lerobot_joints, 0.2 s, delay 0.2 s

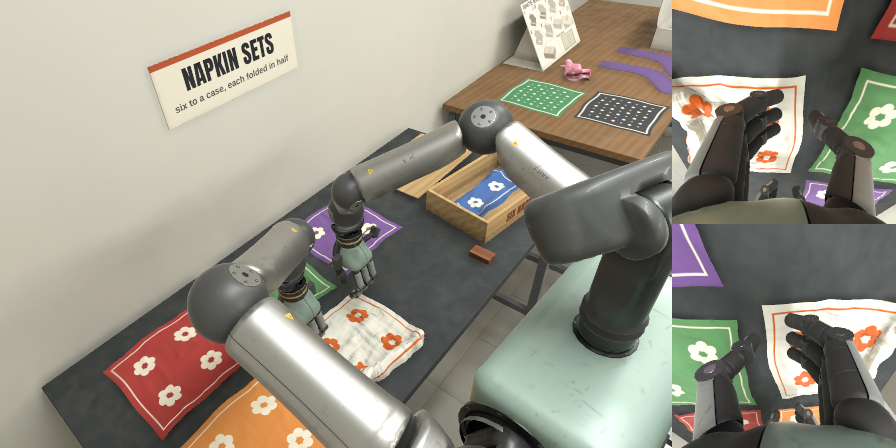R joints 112 13 -127 83 -61 27 -26, 593 -102 64, -3 0 -100, -99 -10 3, 29, tips 0 -37 145, 23 10 146, 0 10 147, -23 10 147. L joints 114 12 -127 89 -58 26 -8, 568 83 63, -3 -1 -100, 99 11 -3, 30, tips 0 38 145, 23 -10 147, 0 -10 147, -23 -10 147. Torso joints 651. Base. Camera -4 435 934, 59 -49 -64, -69 -72 -9
{"right_j1.pos": 112.4, "right_j2.pos": 12.5, "right_j3.pos": -127.3, "right_j4.pos": 82.7, "right_j5.pos": -61.2, "right_j6.pos": 26.8, "right_j7.pos": -26.3, "right_grip.pos": 23, "right_thumb_x.pos": 0.0, "right_thumb_y.pos": -36.8, "right_thumb_z.pos": 145.4, "right_index_x.pos": 23.0, "right_index_y.pos": 10.0, "right_index_z.pos": 146.4, "right_middle_x.pos": 0.0, "right_middle_y.pos": 9.9, "right_middle_z.pos": 146.5, "right_ring_x.pos": -23.0, "right_ring_y.pos": 9.8, "right_ring_z.pos": 146.7, "left_j1.pos": 114.1, "left_j2.pos": 12.4, "left_j3.pos": -127.5, "left_j4.pos": 88.5, "left_j5.pos": -58.3, "left_j6.pos": 25.9, "left_j7.pos": -8.3, "left_grip.pos": 24, "left_thumb_x.pos": 0.0, "left_thumb_y.pos": 37.6, "left_thumb_z.pos": 145.1, "left_index_x.pos": 23.0, "left_index_y.pos": -9.6, "left_index_z.pos": 146.8, "left_middle_x.pos": 0.0, "left_middle_y.pos": -9.8, "left_middle_z.pos": 146.8, "left_ring_x.pos": -23.0, "left_ring_y.pos": -10.1, "left_ring_z.pos": 146.9, "t1.pos": 651.3, "forward.pos": 0.0, "left.pos": 0.0, "turn_left.pos": 0.0}

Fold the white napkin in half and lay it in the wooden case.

{"right_j1.pos": 109.1, "right_j2.pos": 12.4, "right_j3.pos": -127.6, "right_j4.pos": 81.9, "right_j5.pos": -59.9, "right_j6.pos": 24.3, "right_j7.pos": -24.8, "right_grip.pos": 23, "right_thumb_x.pos": 0.0, "right_thumb_y.pos": -37.2, "right_thumb_z.pos": 145.4, "right_index_x.pos": 23.0, "right_index_y.pos": 10.0, "right_index_z.pos": 146.2, "right_middle_x.pos": 0.0, "right_middle_y.pos": 9.5, "right_middle_z.pos": 146.4, "right_ring_x.pos": -23.0, "right_ring_y.pos": 10.2, "right_ring_z.pos": 146.5, "left_j1.pos": 110.7, "left_j2.pos": 12.6, "left_j3.pos": -127.7, "left_j4.pos": 88.2, "left_j5.pos": -57.4, "left_j6.pos": 22.9, "left_j7.pos": -5.8, "left_grip.pos": 24, "left_thumb_x.pos": 0.0, "left_thumb_y.pos": 38.0, "left_thumb_z.pos": 145.1, "left_index_x.pos": 23.0, "left_index_y.pos": -9.9, "left_index_z.pos": 147.3, "left_middle_x.pos": 0.0, "left_middle_y.pos": -9.8, "left_middle_z.pos": 146.8, "left_ring_x.pos": -23.0, "left_ring_y.pos": -9.5, "left_ring_z.pos": 146.8, "t1.pos": 651.3, "forward.pos": 0.0, "left.pos": 0.1, "turn_left.pos": 0.0}
